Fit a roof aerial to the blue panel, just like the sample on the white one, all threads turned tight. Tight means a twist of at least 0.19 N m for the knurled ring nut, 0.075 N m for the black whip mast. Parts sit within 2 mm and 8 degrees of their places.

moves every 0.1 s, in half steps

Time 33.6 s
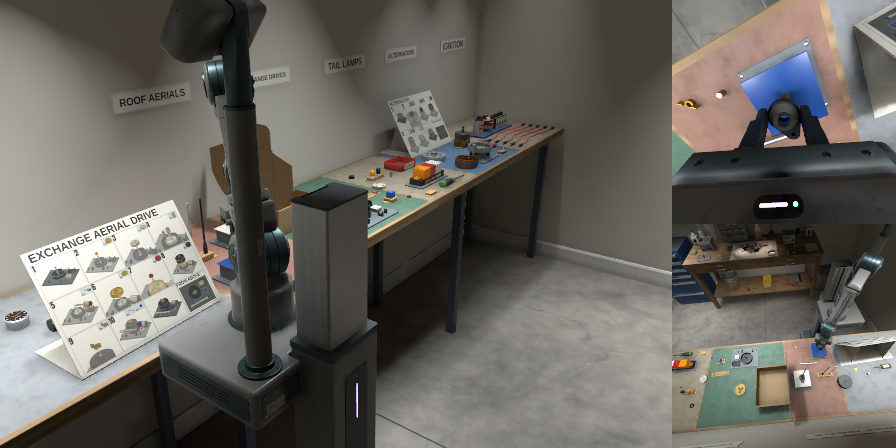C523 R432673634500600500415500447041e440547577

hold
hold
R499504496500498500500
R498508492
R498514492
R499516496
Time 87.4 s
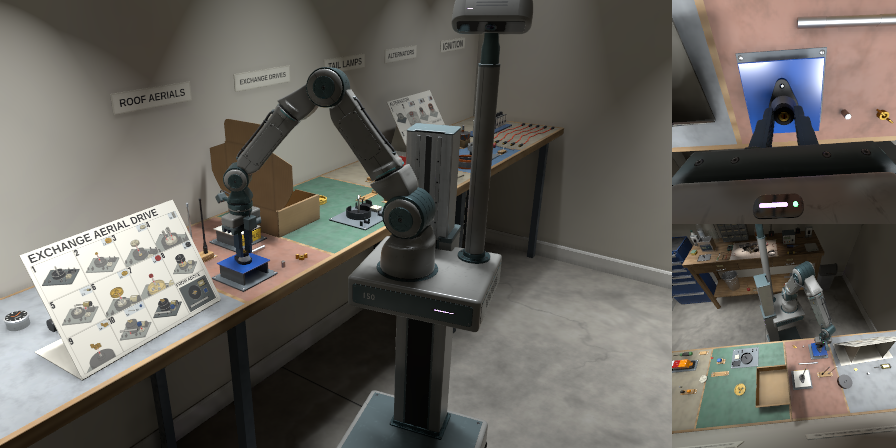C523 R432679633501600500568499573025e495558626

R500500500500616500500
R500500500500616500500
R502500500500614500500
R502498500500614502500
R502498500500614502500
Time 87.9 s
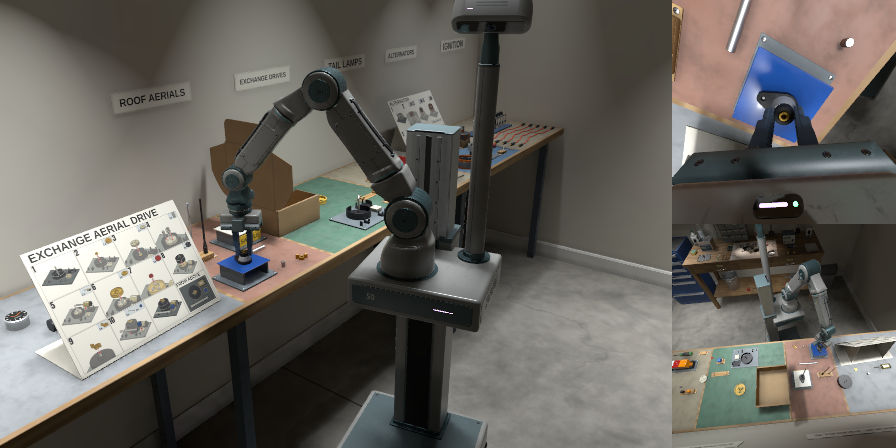C523 R432679633501600500598499480025e493558618

R502498500500616500500
R502498500498616500500
R502498500498614500500
R502498500500614500500
R502498500500614498500
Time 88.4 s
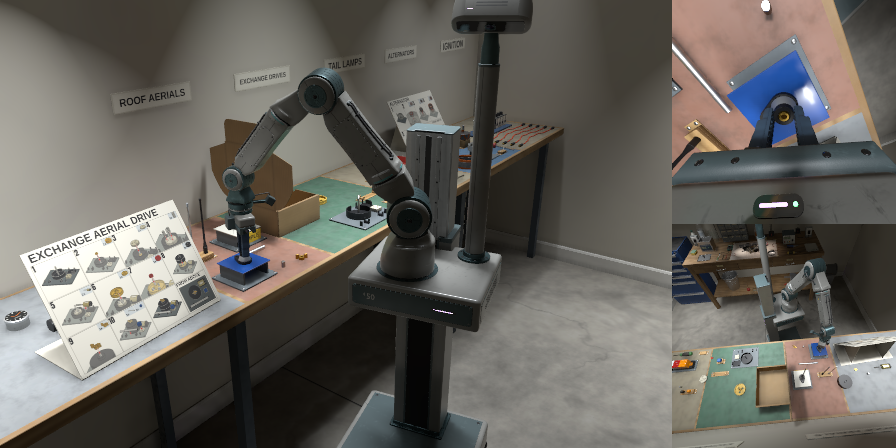C523 R432679634500600500533500406025e490558609

R502498500498616500500
R502498500498616500500
R501498498498614500500
R501498498498614499500
R501498498498614500500
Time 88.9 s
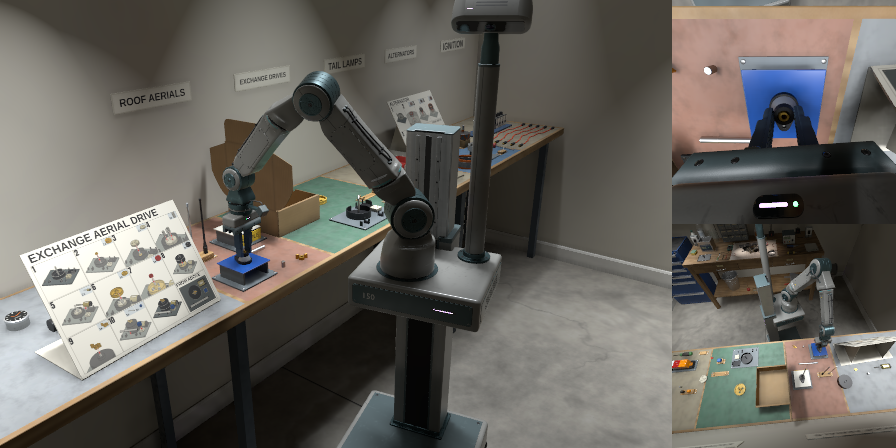C523 R432679634500600500436500423025e488560600

R501498498498614500500
R501498498498616500500
R501498498498616500500
R501498498498614500500
R500498498498610500500
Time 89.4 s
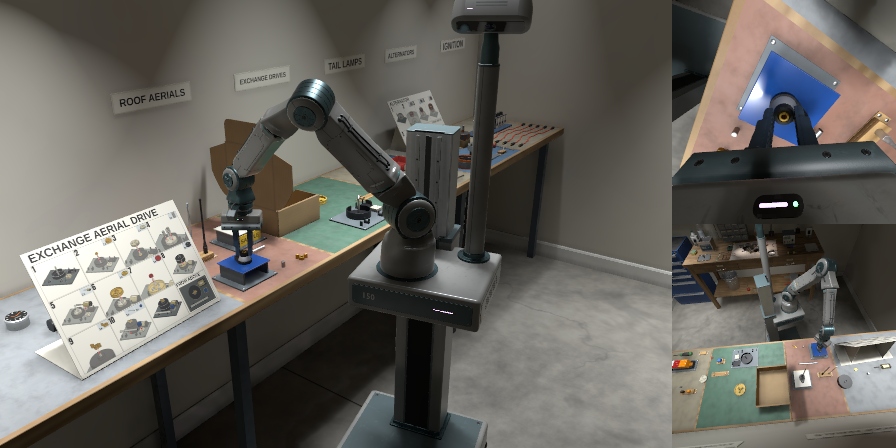C523 R432679634500600500400500505025e485563590

R500498498498586500500
R500498498500558500500
R500498498500542500500
R500498498500540500500
R500498498500540500500
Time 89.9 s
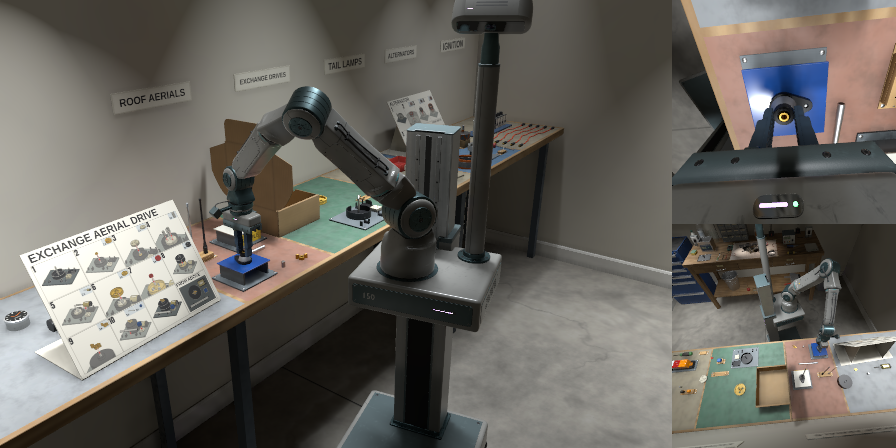C523 R432679634500600501422499563025e483567584

R500498498500540500500
R500498498498540500500
R500498498498540500500
R500498498500540500500
R501498498500540500500
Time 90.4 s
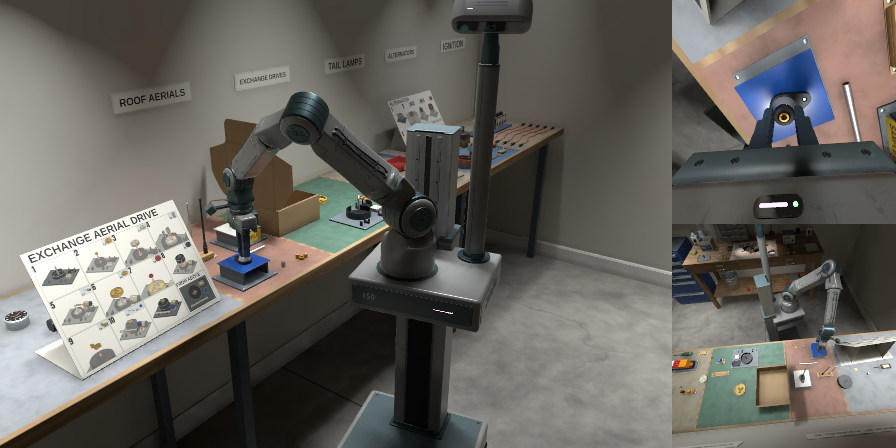C523 R432679634500600500452500588025e481569581

R501498498500532500500
R501498498500520500500
R501498498500514500500
R501500498500514500500
R503500497500514500500
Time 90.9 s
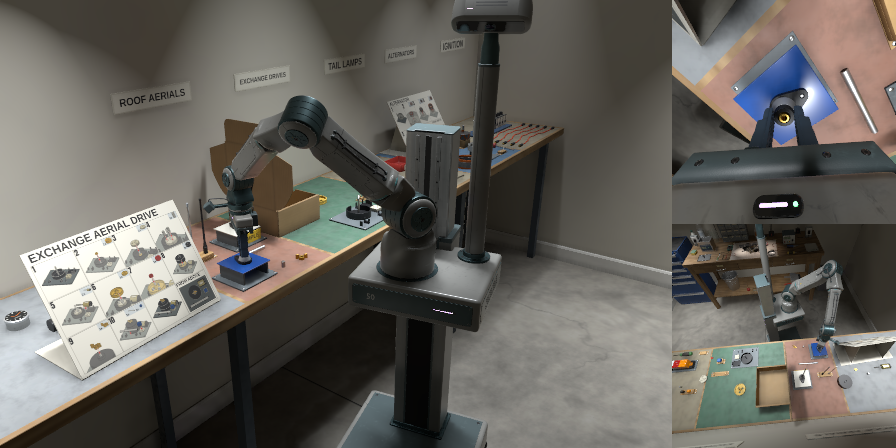C523 R432679634500600501469499595024e481570579

R503500497500514500500
R500500500500496500500
hold
hold
hold
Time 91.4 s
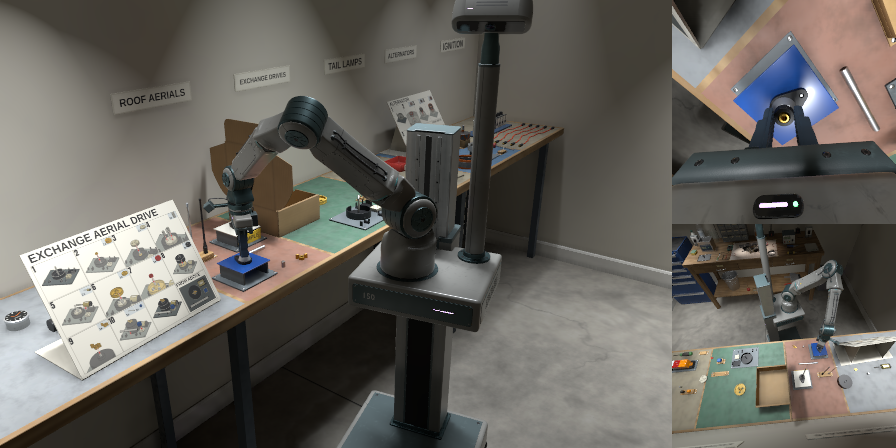C523 R432679634499600501472499596024e481571579

hold
R500500500500514500500
R500500500500528500500
R502500500500536500500
R502500500500536500500
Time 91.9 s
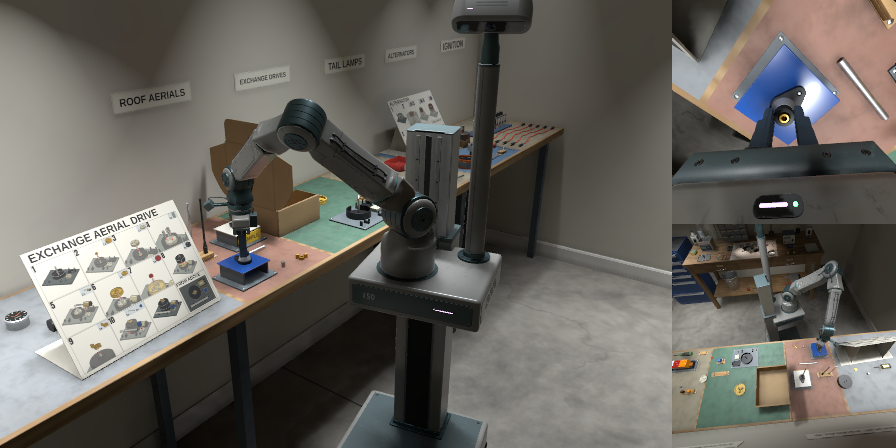C523 R432679634499600501489499599025e480572577

R501500498500526500500
hold
hold
R500500498500500500511
hold
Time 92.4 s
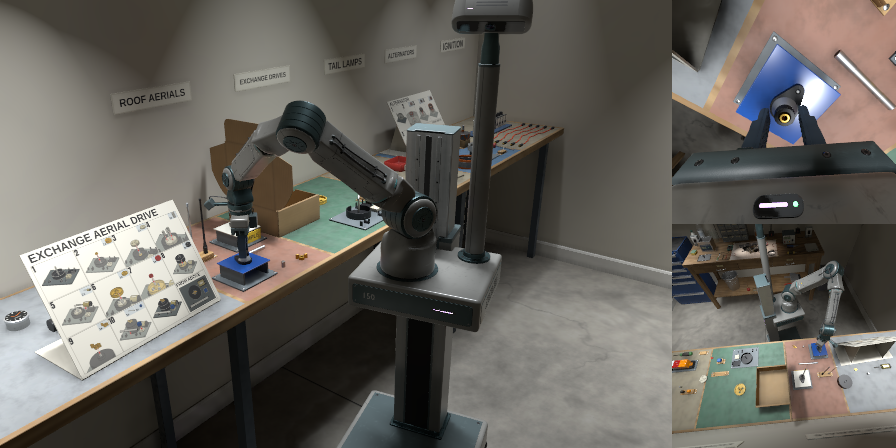C523 R432679634500600501497499600036e480573576

hold
hold
R500496502
R500474502
R500448502500494500500
R494424508498474500500
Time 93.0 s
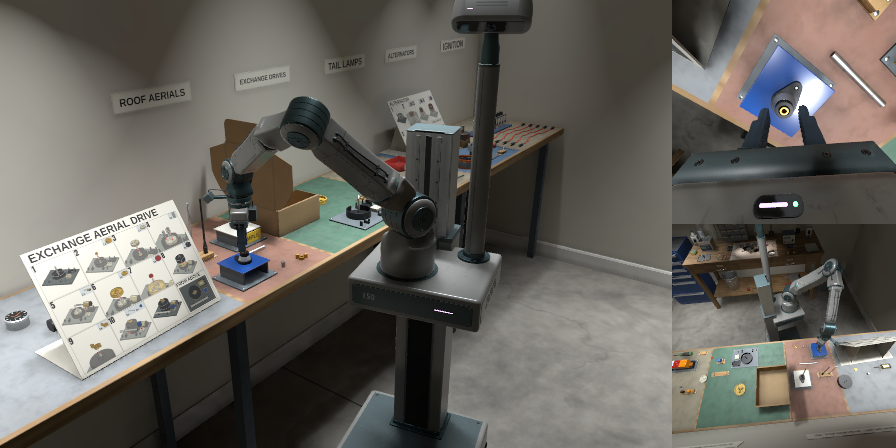C523 R432672634499600501493499600036e482570576

R485416516498450499490
R478426522500432498500
R476446522500424498500
R474460522500420500500
R475468524500420500500
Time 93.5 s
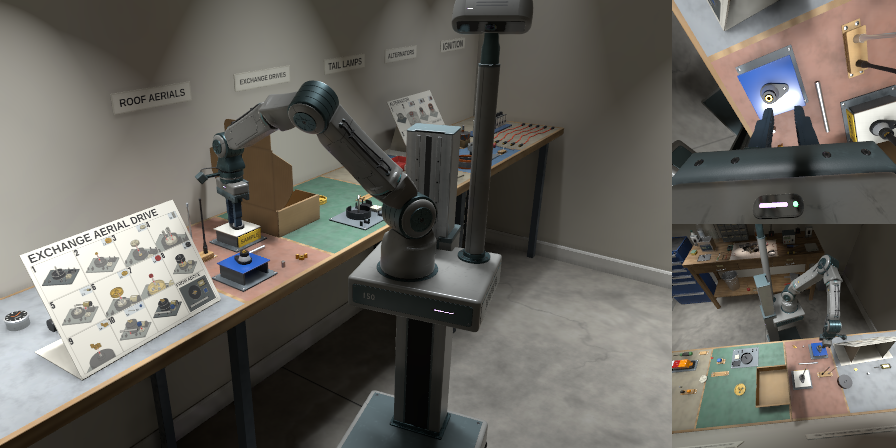C523 R426657639500600500441500581026e487563585

R475470524500420500500
R476472522500422500500
R474472522500422500500
R474472522500420500500
R475474524500420500500
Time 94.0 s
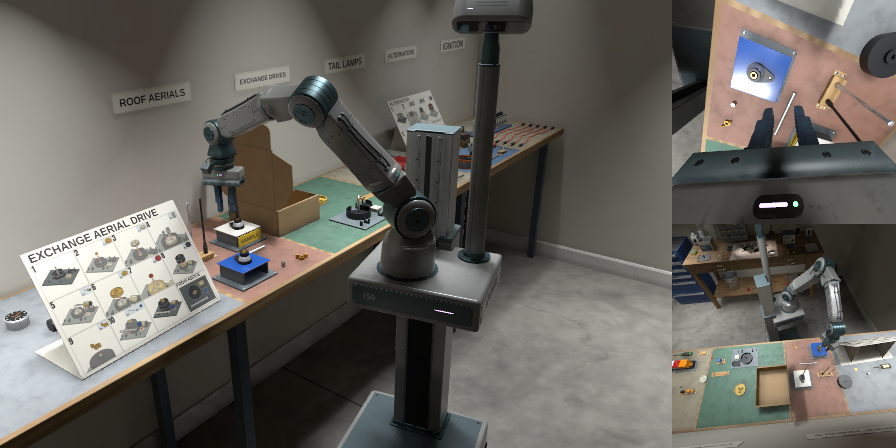C523 R420650645501600500403501523026e486562595

R475476524500422502500
R477476524500422502500
R476476522502420500500
R474476522502420500500
R474478522500420500500
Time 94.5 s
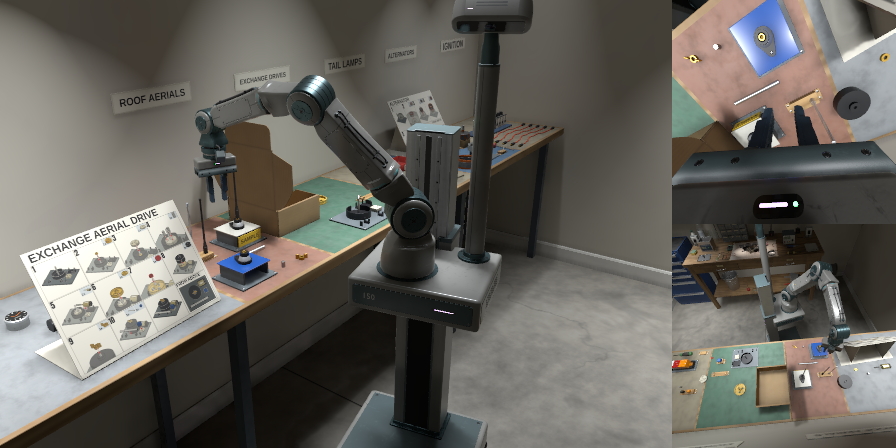C523 R413643651500600500415500447026e485562604

R477478524500420500500
R475478524500420500500
R474478522500422500500
R474478522500422500500
R476480522502420500500
